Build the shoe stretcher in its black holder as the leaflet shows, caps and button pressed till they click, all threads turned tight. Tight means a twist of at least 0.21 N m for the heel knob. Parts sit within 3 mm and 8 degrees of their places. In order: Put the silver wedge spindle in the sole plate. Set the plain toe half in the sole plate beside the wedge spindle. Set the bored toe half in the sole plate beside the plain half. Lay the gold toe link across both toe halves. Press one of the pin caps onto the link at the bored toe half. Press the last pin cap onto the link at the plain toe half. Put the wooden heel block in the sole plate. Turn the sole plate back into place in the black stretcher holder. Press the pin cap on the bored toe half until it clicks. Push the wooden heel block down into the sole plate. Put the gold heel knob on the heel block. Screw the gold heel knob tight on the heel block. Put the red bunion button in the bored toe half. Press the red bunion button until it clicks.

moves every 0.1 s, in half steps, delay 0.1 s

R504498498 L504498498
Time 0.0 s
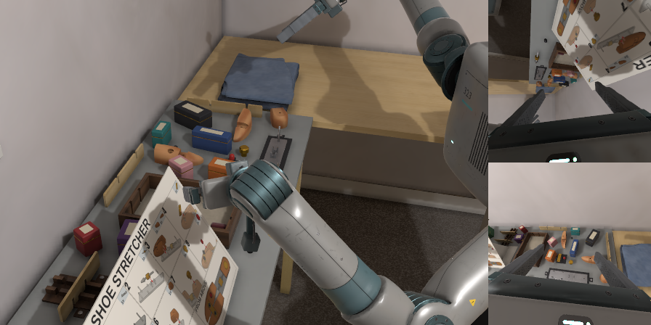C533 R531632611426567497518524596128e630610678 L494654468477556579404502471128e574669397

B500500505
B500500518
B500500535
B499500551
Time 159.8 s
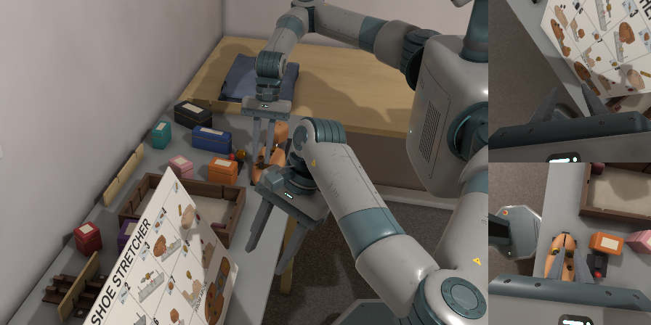C533 R518709573493596472403500523022e556635670 L515678443471595494424480561060e568634372

hold
R502502499
R502506499e496496498
R503510501
R501510502
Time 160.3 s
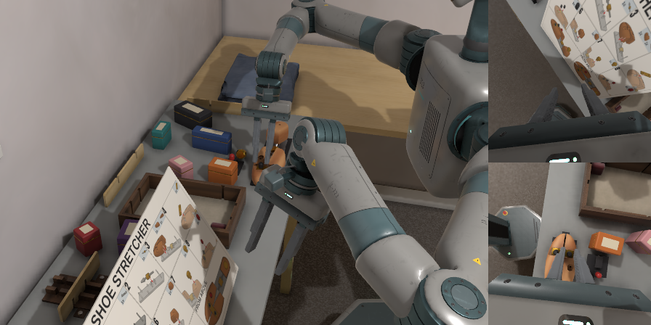C533 R518710573493596471403500523022e556635670 L515678443471595494424480561060e568634372

R503512501
R503512501
hold
hold
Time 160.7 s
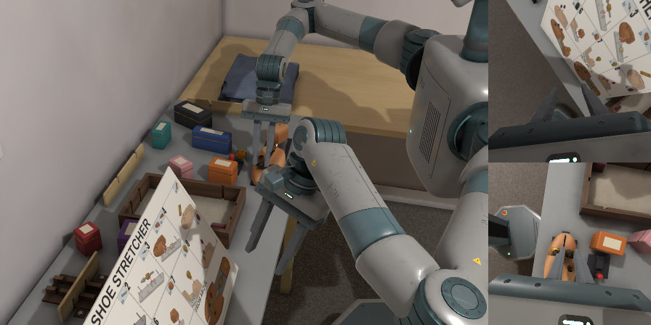C533 R518712573493596471403500523022e556635670 L515678443471595494424480561060e568634372

hold
hold
R500498500500500500478
hold
hold
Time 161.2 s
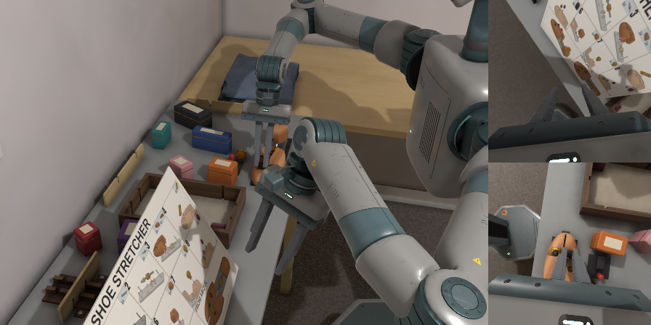C533 R518712573493596471403500523012e556636670 L515678443471595494424480561060e569634372

hold
R503498501
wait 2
R503502501
R502506499
R502510499
R502514499
R503516501
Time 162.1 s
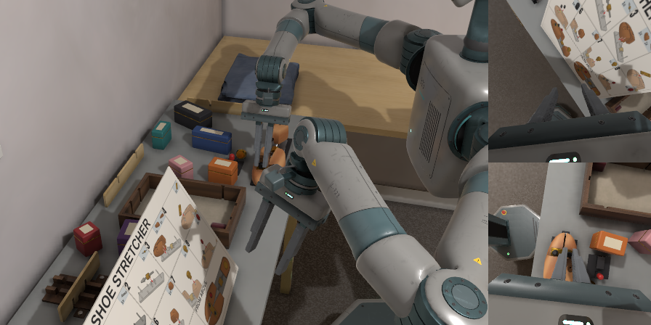C533 R518712573493596471403499523012e556636670 L515678443470595494424480561060e568634372

R503518501
hold
hold
hold
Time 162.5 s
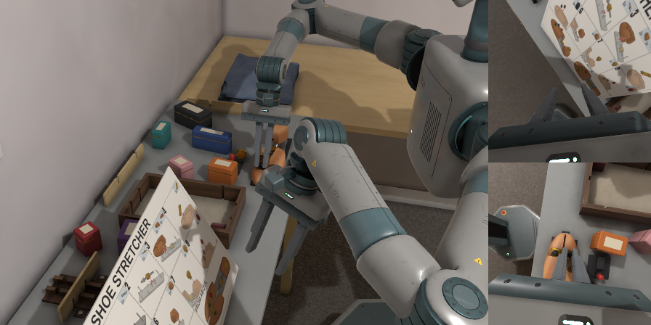C533 R518713573492595471403499523012e556636670 L515678443470595494424480561060e568634372

hold
hold
R503506501
R503498501
R503496501
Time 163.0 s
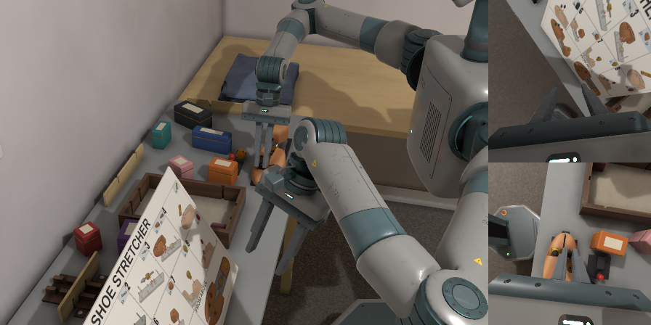C533 R518713573493595471403500523012e556636670 L515679443471595494424480561060e568634372

hold
hold
hold
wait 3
R503494501
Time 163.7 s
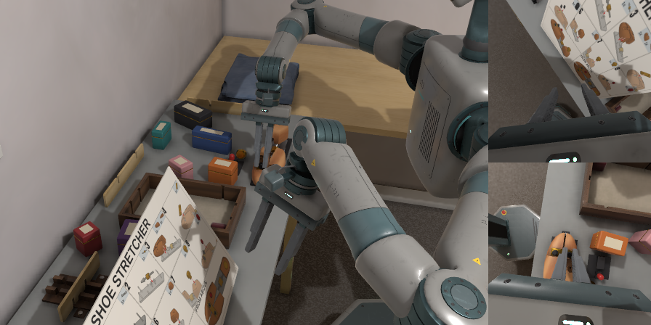C533 R518713573493596471403500523012e556636670 L515678443471595494424480561060e568634372

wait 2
R501494502
R501496502500500500510
R501496502500500500507
R503498501
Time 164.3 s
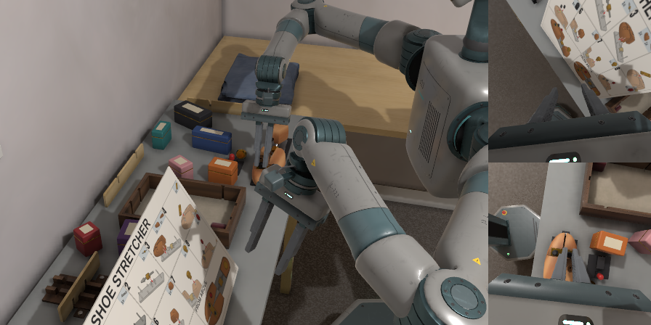C533 R518712573493595471403500523014e556636670 L515678443471595494424480561060e569634372

hold
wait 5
R502500499
R502502499
hold
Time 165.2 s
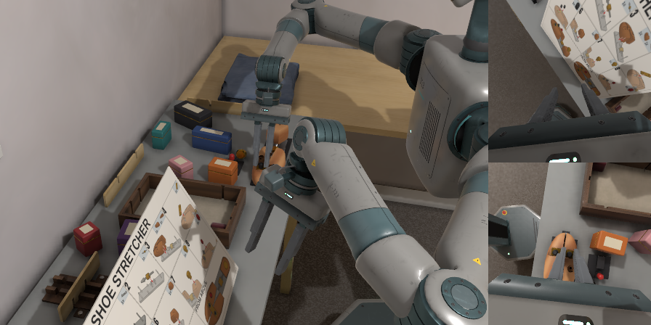C533 R518712573493596471403500523019e556636670 L515678443471595494424480561060e569634372

hold
hold
R502470503
R504442509502502499522
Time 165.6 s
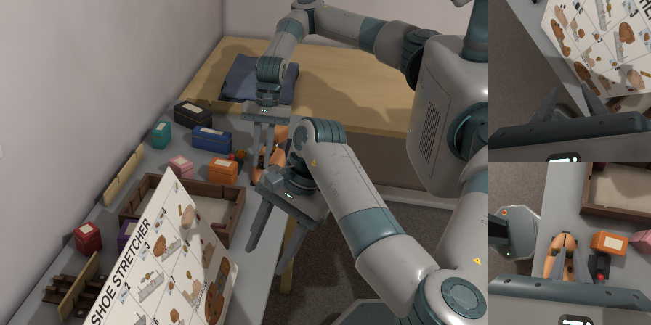C533 R518712573493596471403500523019e556636670 L515678443471595494424480561060e569634372

R509424528502518496500
R517428544505536489514
R520448554507554486500e532468522
R520466554508562483511e526476517
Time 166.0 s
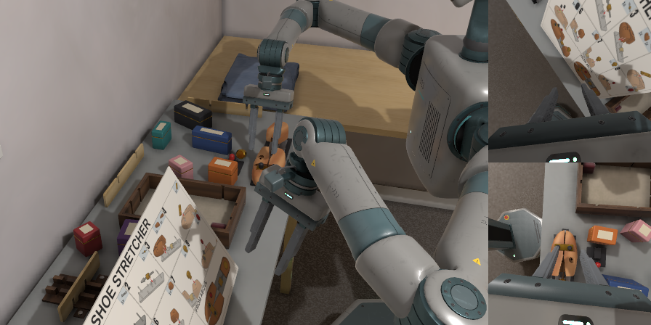C533 R520701578493596474407503535053e559632672 L515678443471595494424480561060e568634372

R517482551509566484500e524482515
R516488549507568486512e523488513
R516492549507570486500
R516490549507570488509
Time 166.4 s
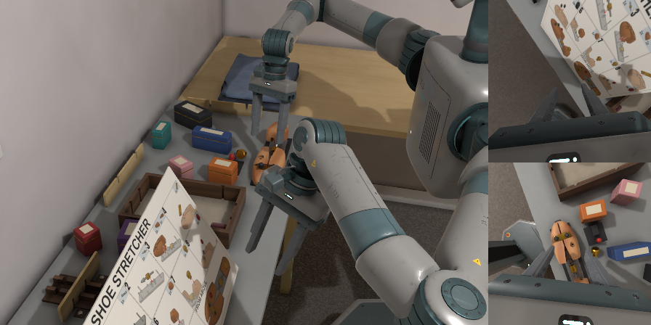C533 R523698587493598481428508569076e564628676 L515679443471595494424480561060e568635372

R516494549507570488500
R517494551507570488500
R516494549507570488500
R518494548507570488500
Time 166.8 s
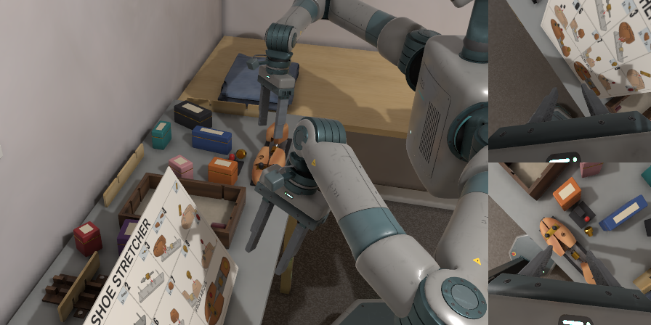C533 R525697596493599487464509593085e569627678 L515678443471595494424480561060e568634372

R519494550505570489500e528494513
R519494550505570489500e528492513
R519494550506570491500
R518494548506570491500
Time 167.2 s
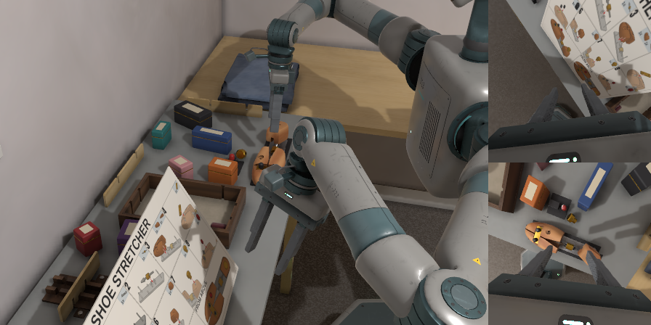C533 R528696604496600493506507600085e575627681 L515678443471595494424480561060e568634372

R518496548507566493500
R518498548507560493500
R520502552507550493500
R520508552507540496500
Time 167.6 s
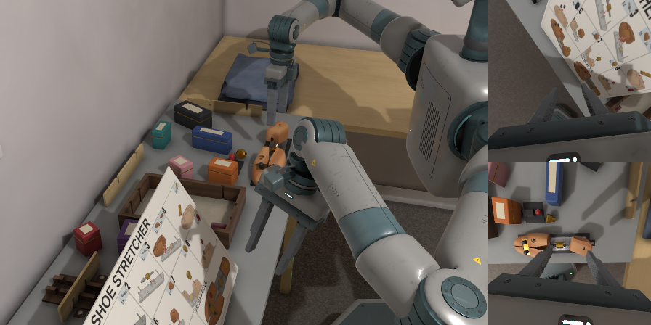C533 R531696614499600498547502588085e582627684 L515678443471595494424480561060e569634372

R516516542503524498500
R511522527502512499500
R506516513
hold
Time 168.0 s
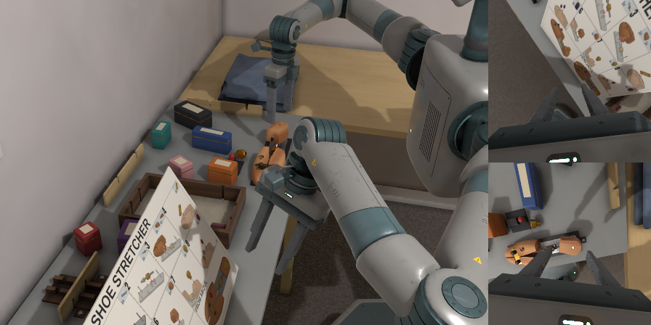C533 R533699620500600500556500583085e586629686 L515678443471595494424480561060e569634372

hold
hold
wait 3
R502514499491498504500
R500530500484496506500
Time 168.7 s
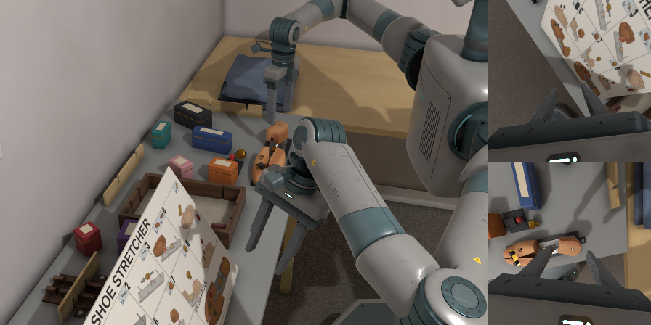C533 R533699620500600500556500583085e587629686 L515678443471595494424480561060e568634372

R501544502484496506500
R501544502
R502540499
R501534497
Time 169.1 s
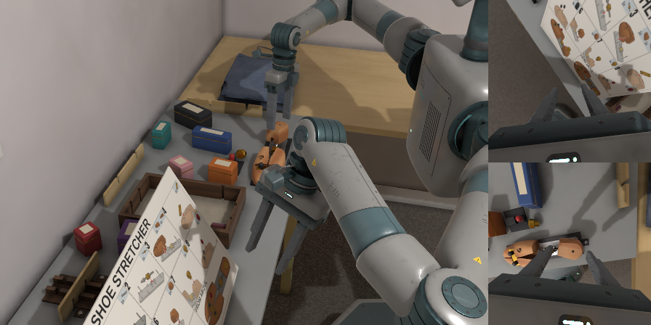C533 R533705620498600492555508583085e592631688 L515678444470595494424480561060e569634372

R502526499
R502520499
R503512501
hold
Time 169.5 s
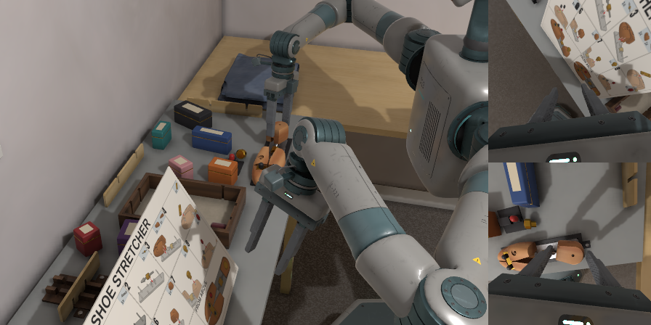C533 R533711620498600492554508583085e592633687 L515678443471595494424480561060e568634372

hold
R502498499
R502498499500500500488
hold
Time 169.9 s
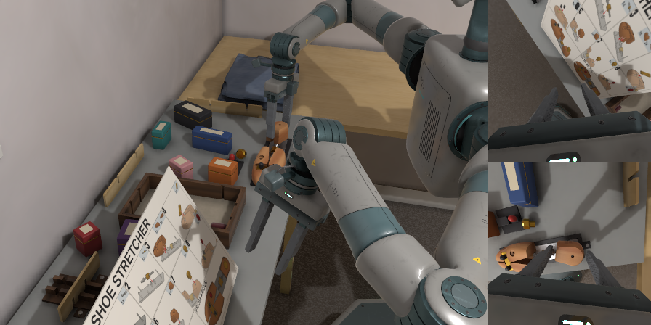C533 R533712620498600492555508583085e592633687 L515678443471595494424480561060e568634372

hold
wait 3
R502498499500500500460
R502498499500500500460
R502498499500500500460
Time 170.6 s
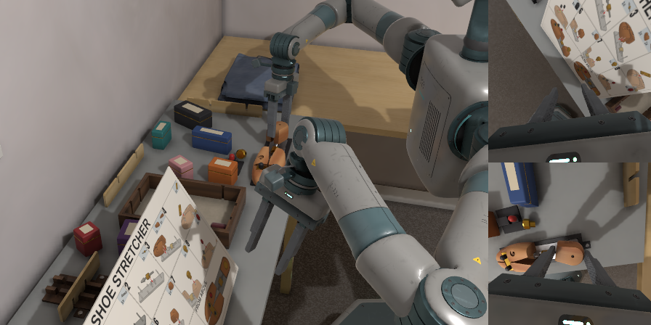C533 R533712620498600492555508583069e591633687 L515678443471595494424480561060e568634372

R502498499500500500490
R502498499500500500490
R502498499500500500490
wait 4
R503498501503500501500
R503496501507498500500
R503496501511494498500
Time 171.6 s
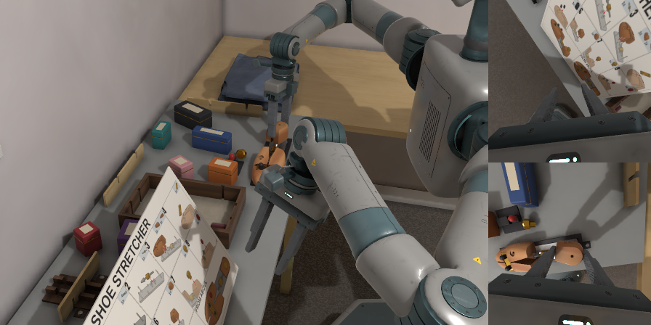C533 R533712620498600493554507584069e591633687 L515678443471595494424480561060e568634372

R504496499514488496500
R504496499512484497500e468492492
R504498499506478498500
R504498499503476501500
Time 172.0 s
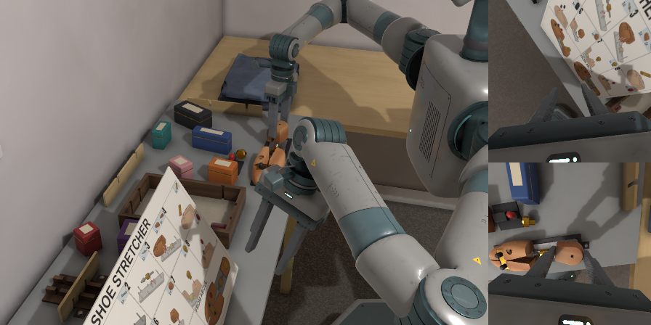C533 R533711620499600499548501587069e587633686 L515678443471595494424480561060e569634372

R506498501502474499500
R506498501502474499500
R504498499502474499500
R504498499502476499500
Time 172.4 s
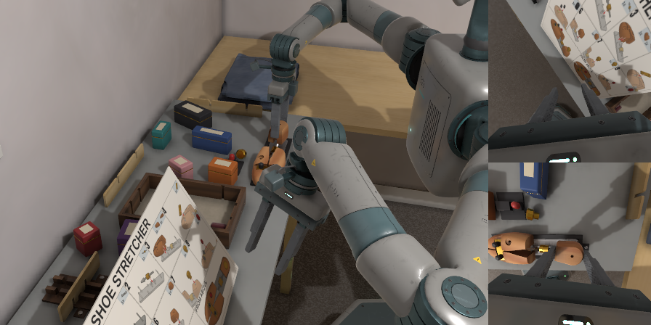C533 R534711620499600499534501594069e587632686 L515678443471595494424480561060e569634372

R504498499502480499500
R503498501502486499500
R503498501
hold
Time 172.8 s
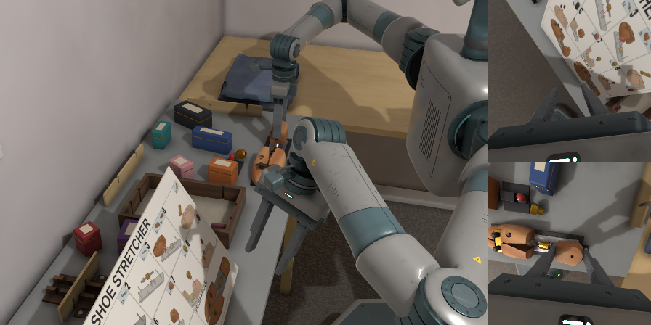C533 R534711620499600499524501597069e587632686 L515678443471595494424480561060e569634372

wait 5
R503500501
R503504501497502499500
R503508501
R503510501
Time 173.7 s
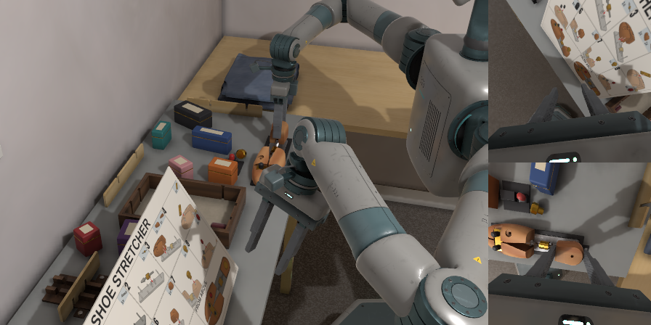C533 R534711620500600499523501597069e587632686 L515678443471595494424480561060e569634372

R503510501
R503510501
R503510501
R503510501
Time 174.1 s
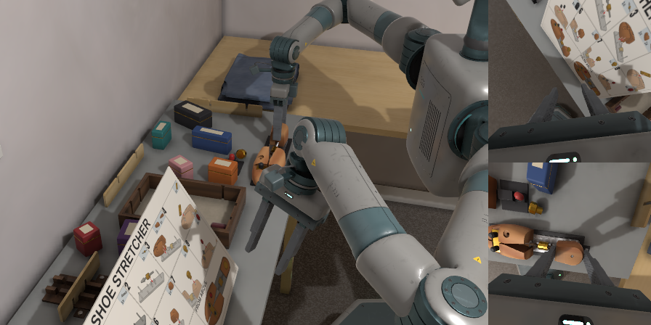C533 R534713620500600498524502597069e587633686 L515678443471595494424480561060e569634372

R503510501
R503512501
hold
R502498499
